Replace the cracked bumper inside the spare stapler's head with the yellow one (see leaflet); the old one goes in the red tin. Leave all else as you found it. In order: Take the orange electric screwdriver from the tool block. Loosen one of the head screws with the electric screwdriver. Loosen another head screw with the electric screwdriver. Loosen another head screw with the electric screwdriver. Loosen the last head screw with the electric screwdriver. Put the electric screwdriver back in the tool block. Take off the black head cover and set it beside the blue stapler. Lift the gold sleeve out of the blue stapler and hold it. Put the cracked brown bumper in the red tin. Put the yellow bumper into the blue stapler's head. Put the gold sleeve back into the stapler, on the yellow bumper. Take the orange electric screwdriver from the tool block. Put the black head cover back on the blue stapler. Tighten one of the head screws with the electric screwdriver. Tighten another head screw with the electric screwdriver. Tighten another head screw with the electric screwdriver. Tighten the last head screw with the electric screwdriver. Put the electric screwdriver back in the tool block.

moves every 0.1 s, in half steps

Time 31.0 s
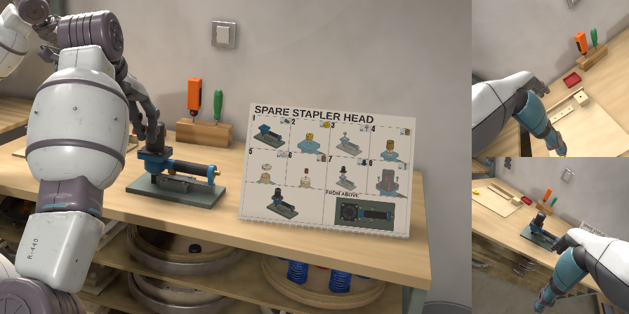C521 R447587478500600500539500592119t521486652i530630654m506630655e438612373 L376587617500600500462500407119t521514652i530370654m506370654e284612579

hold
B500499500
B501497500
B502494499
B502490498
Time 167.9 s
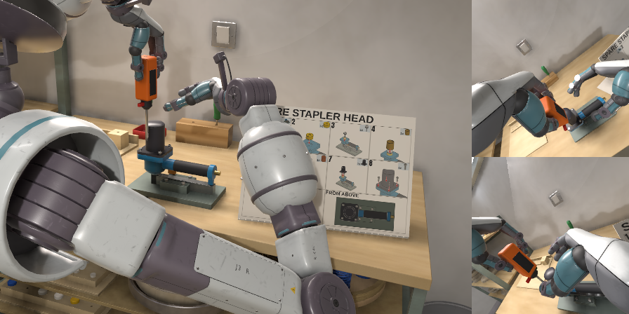C521 R466581542413542525527498596074t522514654i533613655m509604654e541640426 L445563549499600501457500410035t521470653i534415655m509413655e330542565

R518522519500490467500 L488506510500536500500e458532502
R518522519500490467500i500497500 L490504512500536500500e460532502
R516522519500490467500i500495500 L490506512500536500500e458534502
R516522519498490466500t500513499i500494500m500494499 L488504510500536498500e461532499
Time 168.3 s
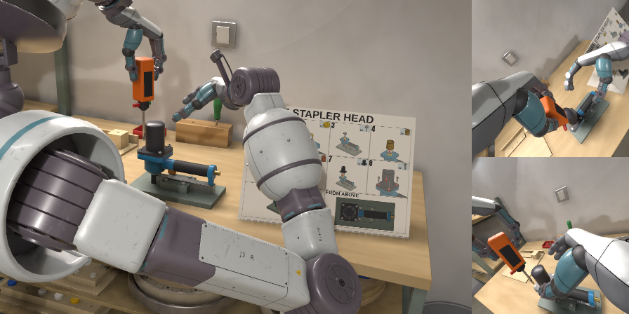C521 R470587546423561519518493598076t522510653i533608655m509606655e544633431 L443565552498600502435500424035t521470653i534415655m509413655e321548565

R518522519498490466500t500500499i501500500m499500500 L488506510500534498500e463532499
R516522519499490465500t500499500i501500500m500501500 L491510508500526500500
R516524519499490465500t500493500 L495516505500518500500
R518524519499490465500i500499500
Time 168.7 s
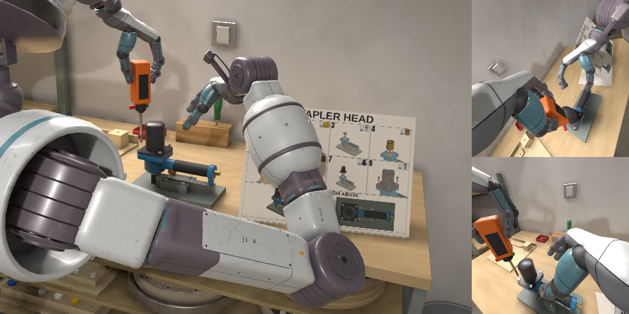C521 R474593550440579512508491599074t521512653i534606655m509605654e545626437 L441568554499600502421500439035t521470653i534415655m509413655e315554565

R518524517499490465500 L498502500
R516524517499490465500 Lt505456483
R516524517499490465500
R514524520499490465500
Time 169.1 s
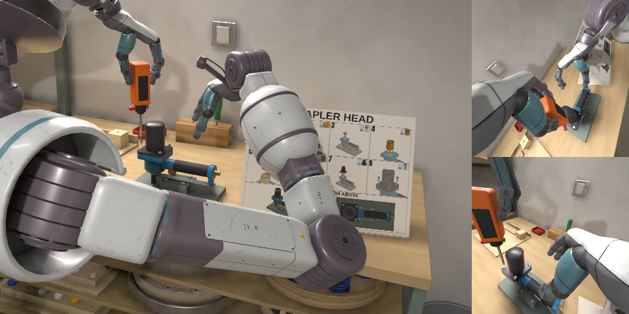C521 R479600554461592508498491600075t522510653i534606655m509606654e546620442 L440568554499600502420501440035t521470653i534415655m509413655e315555565

R514524520499490465500
R514526518498490466500
R514524518498490468500
R513524516501492471500
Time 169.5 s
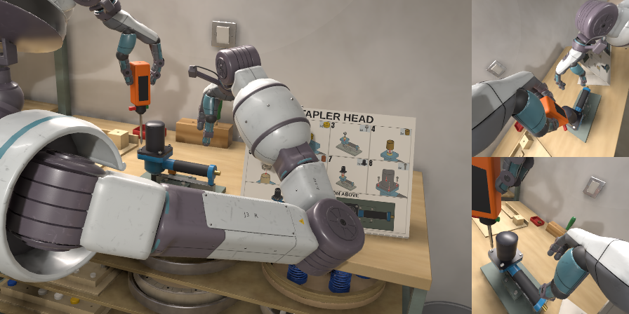C521 R483606558485599504488494599075t522510653i534606655m509606654e545615447 L440568554499600502420500440035t521470653i534415655m509413655e315555565

R510520512501494475500
R505512507499496484500
hold
hold
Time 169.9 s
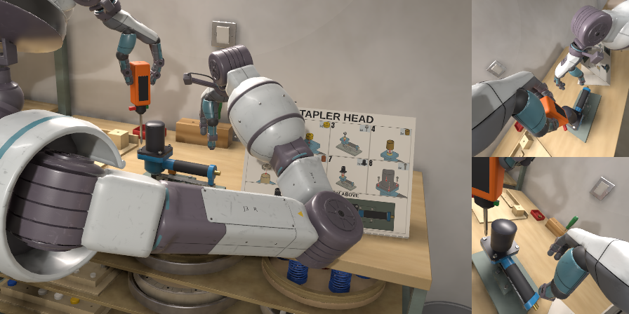C521 R485608560497600504484496599075t522510653i534606655m509606654e545613449 L440568554499600502420501440035t521470653i534415655m509413655e315555565

R500500498
hold
hold
hold
L498500500
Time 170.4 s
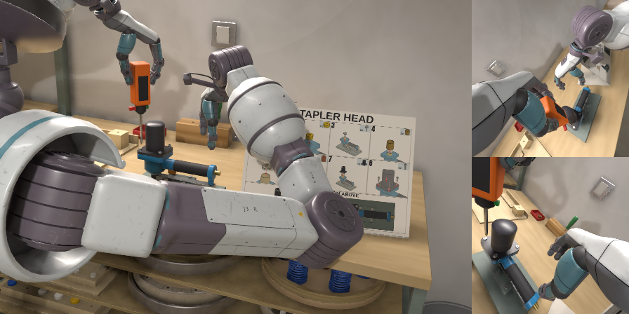C521 R485608559497600504484495599075t522510653i534606655m509606654e545613449 L440568554499600502420501440035t521470653i534415655m509413655e315555565

L498504498
L495504497
L496504499
L498504498
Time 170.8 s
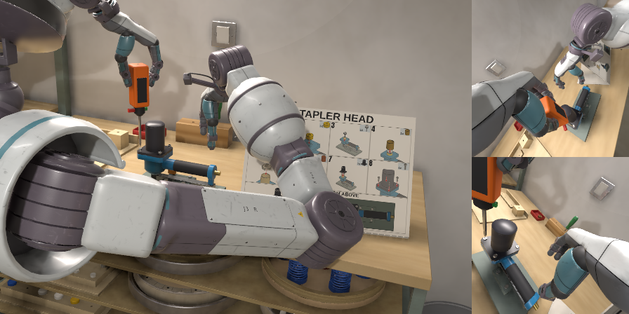C521 R485608559497600504484495599075t522510653i534606655m509606654e545613449 L440570554499600502420501440035t521470653i534415655m509413655e314556565

L500506498
L500508500
L500508500
hold
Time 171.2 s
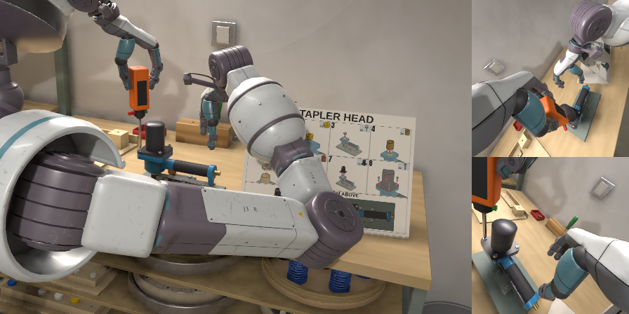C521 R485608559497600504484495599075t522510653i534606655m509606654e545613449 L440571554499600502420501440035t521470653i534415655m509413655e314557565

L500502498
hold
L500500500
hold
L500506500
L500510500
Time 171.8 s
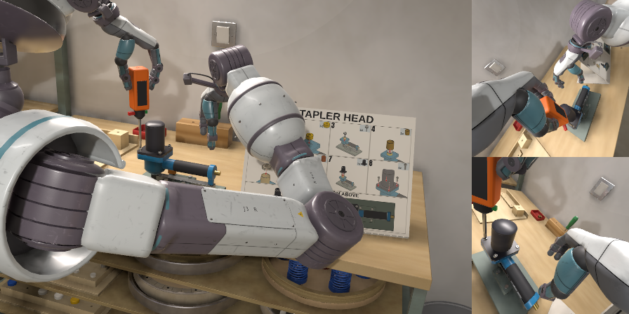C521 R485608559497600504484495599075t522510653i534606655m509606654e545613449 L440571554499600502420501440035t521470653i534415655m509413655e313557565

L500514500
L500518500
L500520502
Lt506456483i497524492
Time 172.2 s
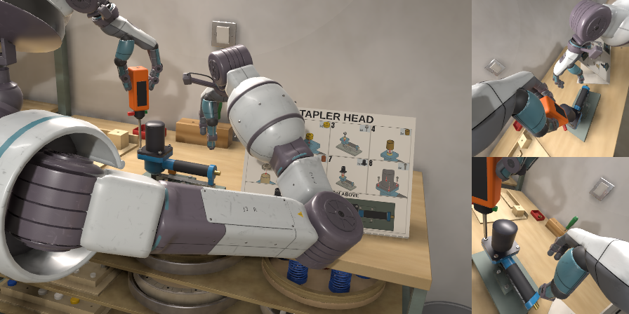C521 R485608559497600504484495599075t522510653i534606655m509606654e545613449 L440572553500600502420501440035t521470653i534415655m509413654e313557565

L501520504498502502500
hold
L500520502
hold
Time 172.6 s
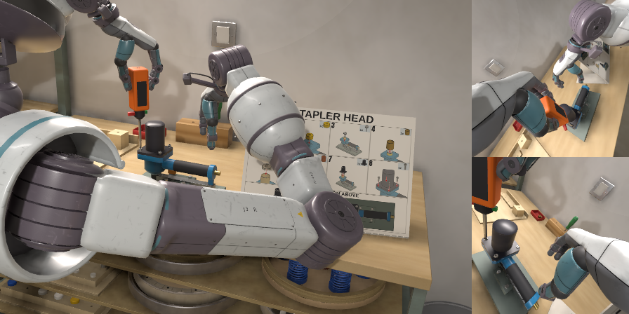C521 R485608559497600504484495599075t522510653i534606655m509606654e545613449 L440572553499600502420501440035t522470653i534415655m509413654e313557565

hold
hold
hold
L500520502
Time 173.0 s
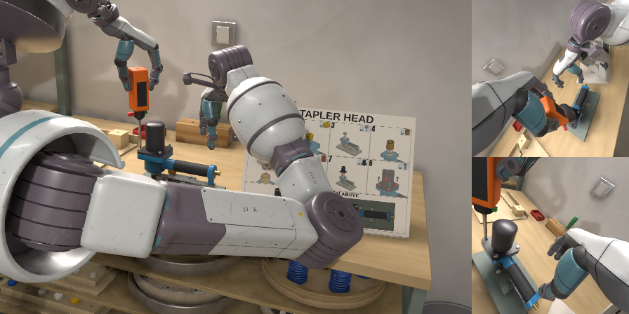C521 R485608559497600504484495599075t522510653i534606655m509606654e545613449 L440572553499600502420501440035t522470653i534415655m509413654e313557565

hold
hold
hold
hold
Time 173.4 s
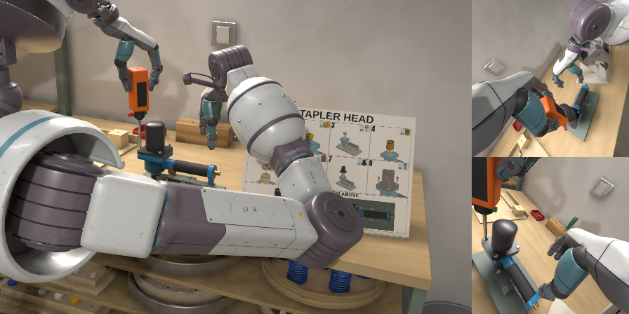C521 R485608559497600504484495599075t522510653i534606655m509606654e545613449 L440572553499600502420501440035t522470653i534415655m509413654e313558565

hold
hold
L500518502
hold
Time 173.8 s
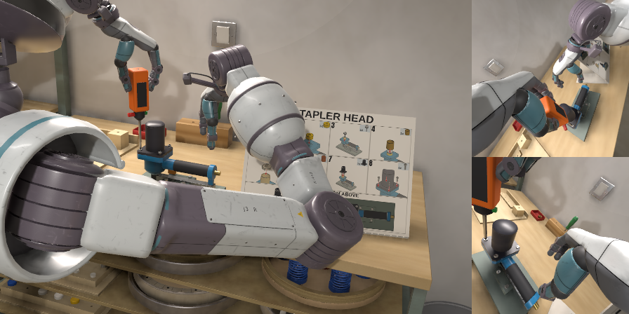C521 R485608559497600504484495599075t522510653i534606655m509606654e545613449 L440572553499600502420501440035t522470653i534415655m509413654e313558565

L500518502
hold
L500518502
hold
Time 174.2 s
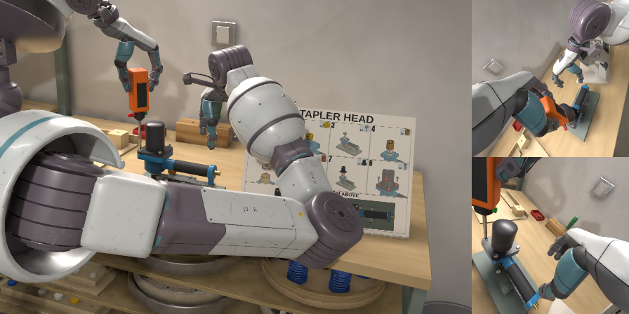C521 R485608559497600504484495599075t522510653i534606655m509606654e545613449 L440572553499600502420501440035t522470653i534415655m509414654e313558565

hold
L500518502
Lt494455482m500516493
hold
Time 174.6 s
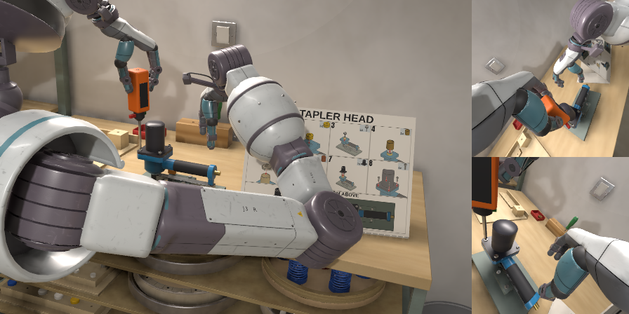C521 R485608559497600504484495599075t522510653i534606655m509606654e545613449 L439573554499600502421501439034t532470653i532414655m508419653e313558565

Lt491455482i499526492m500515494
hold
L502516502500502500500t490455482
L502510502500496500500
L502502502500490502500t489455482
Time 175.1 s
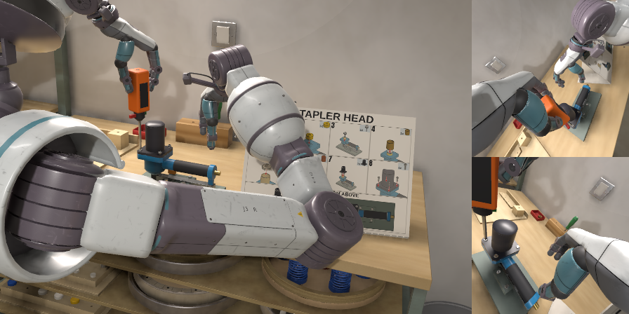C521 R485608559497600504484495599075t522510653i534606655m509606654e545613449 L439572553500600502423501437034t531470653i533414655m508418654e314557565

L504498501500486502500e508484500
L502496502500484500500t490455482i498525492
L502496500500484500500
L502494500500484500500
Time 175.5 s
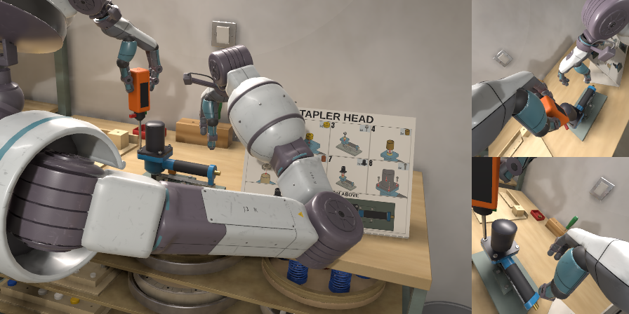C521 R485608559497600504484495599075t522510653i534606655m509606654e545613449 L440572553498600501432500427035t525470653i533414655m508415654e316554565

L502492500500486500500t494456483m500520492
R500500500 L500488500500486500500
L500482500500488500500
L502476498500494500500
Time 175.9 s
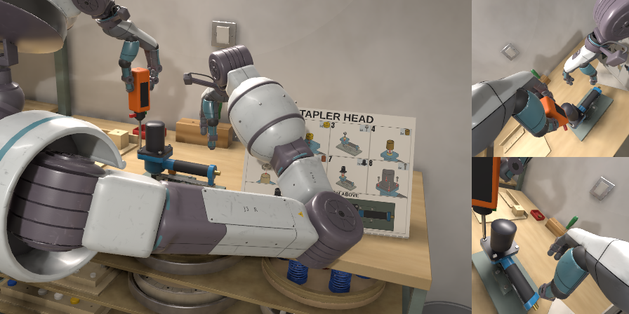C521 R485608560497600504484496599075t522510653i534606655m509606654e545613449 L440572554498600501441500419035t520470653i534415655m509414655e319552565

L514472487500506500500t506455483m499522491
L530472478500520500500e523484502
L546472475500530502500
L553494482498534502500
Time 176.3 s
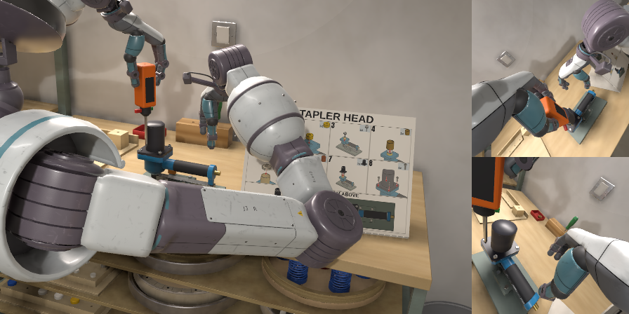C521 R485608559497600504484495599075t522510653i534606655m509606654e545613449 L446568550498600502432500426035t521470653i534416655m510414655e324549566

L552502494498532502500
L542504504498524500500
L523502502498514500500
hold
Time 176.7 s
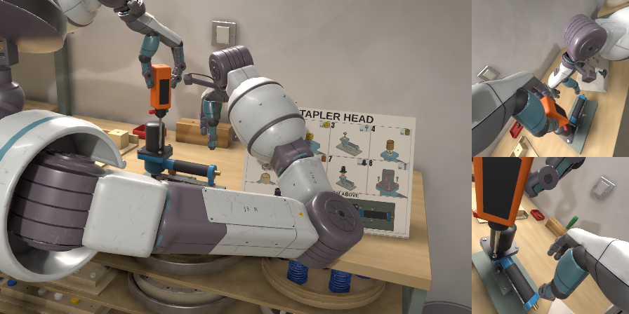C521 R485609560497600504484496599075t522510653i534606655m509606654e545613449 L455568550496600501420498440035t521470653i534416655m510414655e331551568

L500498498
hold
hold
hold
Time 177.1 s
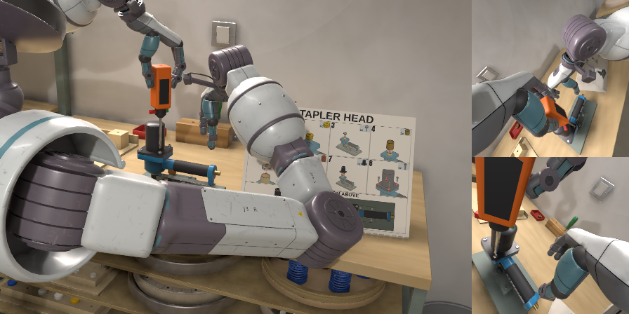C521 R485608559497600504484495599075t522510653i534606655m509606654e545613449 L455568550497600501420498440035t521470653i534416655m510414655e331552568

hold
hold
hold
L498502500
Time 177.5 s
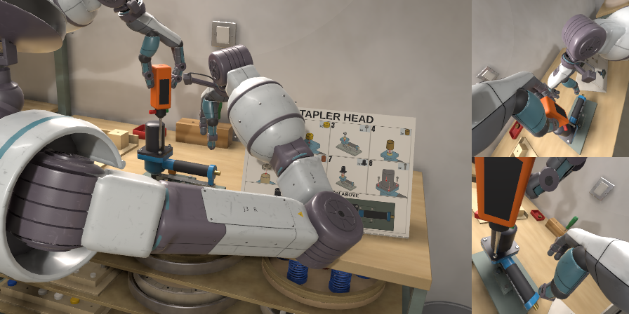C521 R485608559497600504484495599075t522510653i534606655m509606654e545613449 L455568550497600501420498440035t521470653i534416655m510414655e331552568

L498506502
L498508502
L498508500t504455482i497523493
L500508498
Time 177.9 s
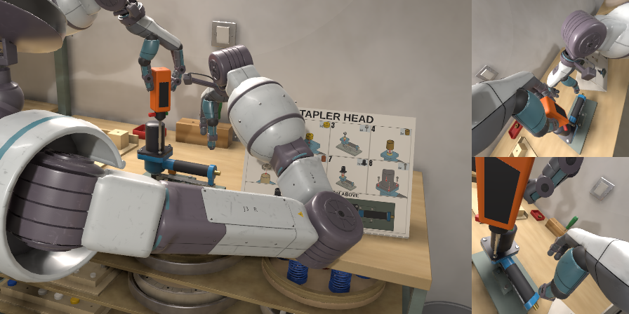C521 R485608559497600504484495599075t522510653i534606655m509606654e545613449 L454570550497600501420498440035t521470653i534416655m510414655e330553568

L500508498
L500504500
hold
L500502500500500500500
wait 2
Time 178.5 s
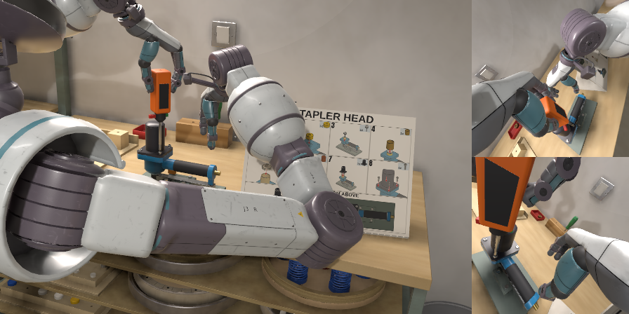C521 R485608559497600504484495599075t522510653i534606655m509606654e545613449 L454571550497600501420498440035t521470653i534416655m510414655e330554568

L500504500
L500508500
L498514500
L498518502
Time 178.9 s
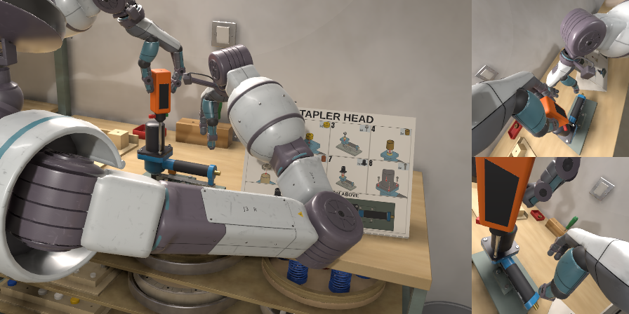C521 R485608559497600504484495599075t522510653i534606655m509606654e545613449 L454571550497600501420499440035t521470653i534416655m510414655e330554568

L500518502
hold
hold
L500518502
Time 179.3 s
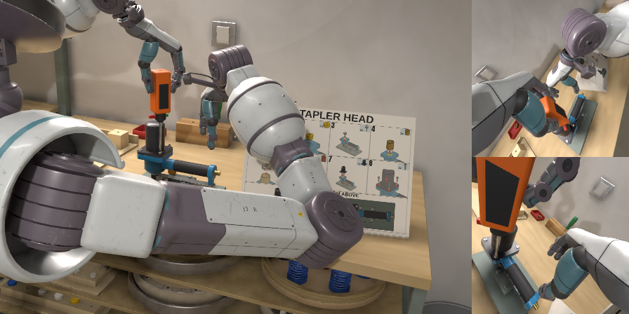C521 R485608559497600504484495599075t522510653i534606655m509606654e545613449 L454572550497600502420499440035t521470653i534416655m510414655e330554568

Le496504501
L500518502
hold
L500518502
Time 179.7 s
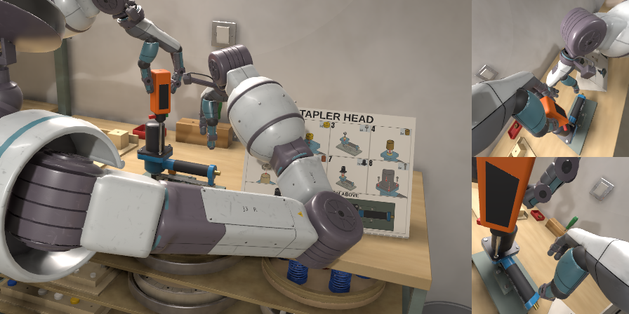C521 R485608559497600504484495599075t522510653i534606655m509606654e545613449 L454572550497600501420499440035t521470653i534416655m510414655e330554568

hold
L500518502
hold
L500518502
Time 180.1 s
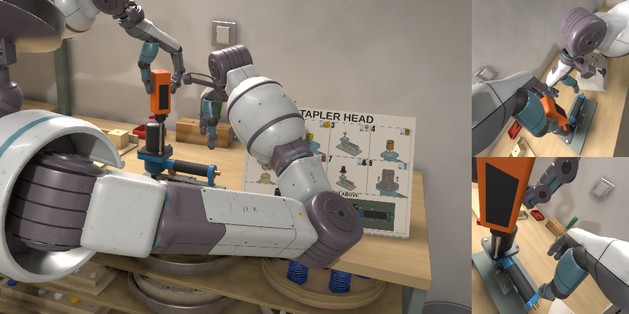C521 R485608559497600504484495599075t522510653i534606655m509606654e545613449 L454572550497600501420499440035t521470653i534416655m510414655e330554568

hold
L500518502
hold
L500518502
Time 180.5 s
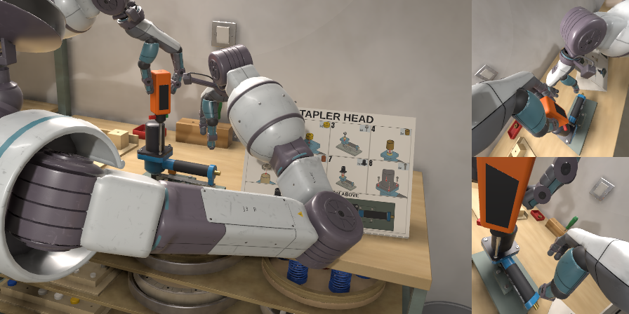C521 R485608559497600504484495599075t522510653i534606655m509606654e545613449 L454572550497600501420499440035t521470653i534416655m510414655e330554568

hold
hold
L500518502
hold
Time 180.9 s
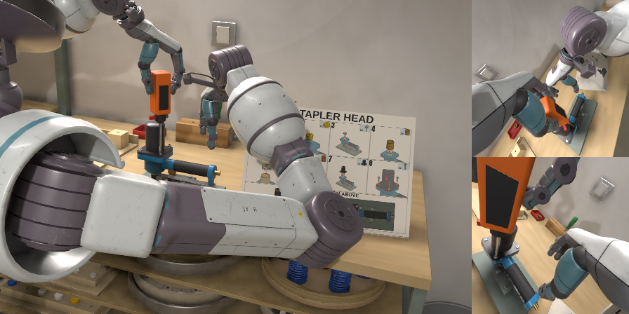C521 R485608559497600504484495599075t522510653i534606655m509606654e545613449 L454572550497600501420499440035t521470653i534416655m510414655e330554568

hold
hold
hold
hold
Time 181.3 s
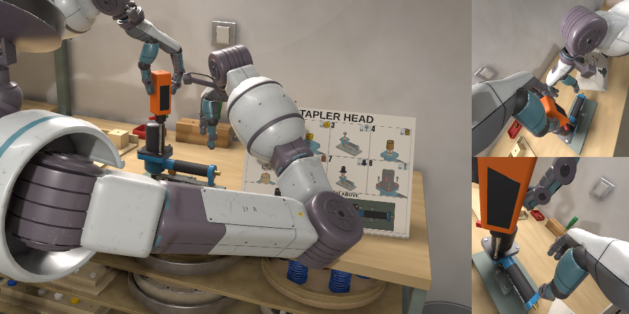C521 R485608559497600504484495599075t522510653i534606655m509606654e545613449 L454572550497600501421499439035t525470653i534414655m510415654e330554568

L500518500
Li497526492m499519493
Lt497456483i498526492m499518492
hold
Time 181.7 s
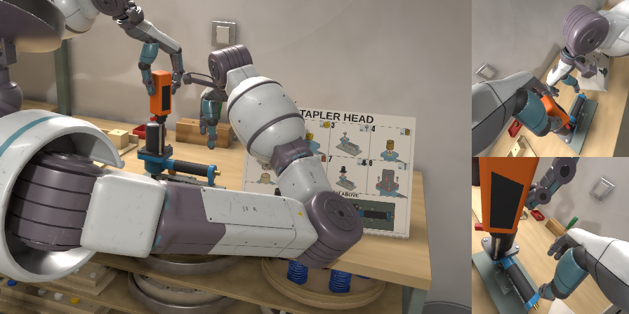C521 R485608559497600504484495599075t522510653i534606655m509606654e545613449 L454572550497600501421499438034t531470653i533413655m509417654e330554568

L502516500
L502508500500496502500
L502500502500488502500
L502498502500486500500
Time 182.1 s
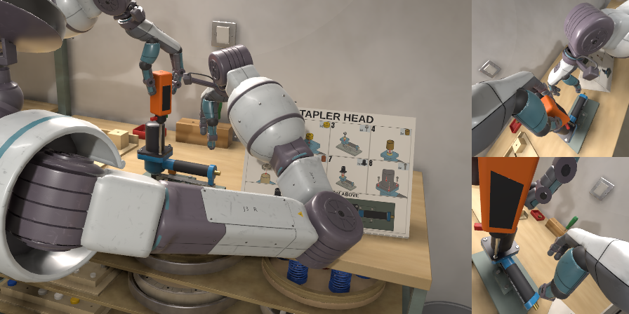C521 R485608559497600504484495599075t522510653i534606655m509606654e545613449 L454572550497600501425498434035t529470653i534414655m509416654e331553568

L500496500500484500500
L500494500500482500500e507480497
L502492500502482500500t501456482i497525492m498521491
L500490498502482500500
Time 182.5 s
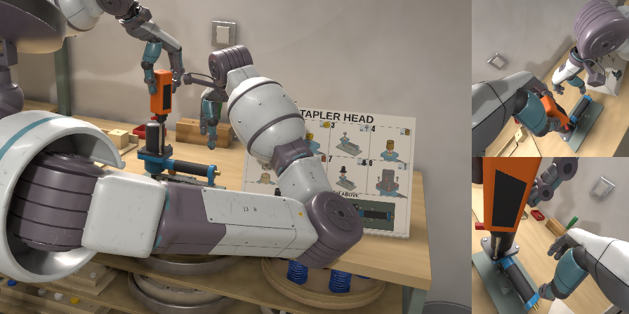C521 R485608559497600504484495599075t522510653i534606655m509606654e545613449 L454572550497600501435498424035t526470653i534414655m509415654e333549567

L500490498500484500500
L500488500500486502500
L503484504t503456483
L511486514500506500500
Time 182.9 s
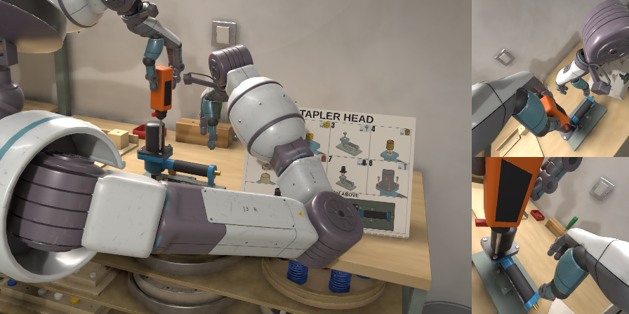C521 R485608559497600504484495599075t522510653i534606655m509606654e545613449 L455569550496600500441498419035t526470653i533414655m508415654e336547567

L519490527500518500500
L518496539500528500500
L515496548502532498500t504456483
L507498548502530498500e476526505
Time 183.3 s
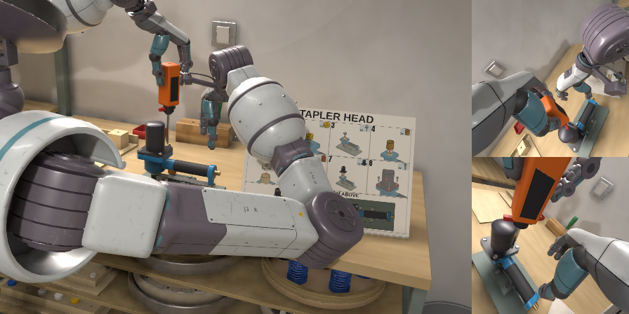C521 R485608559497600504484495599075t522510653i534606655m509606654e545613449 L458568559496600502426498433035t527470653i533414655m508415654e335551568

L499498539500524498500e476520503
L496498521500514498500e484514501
L499498506e490504500
L502498500t504456482
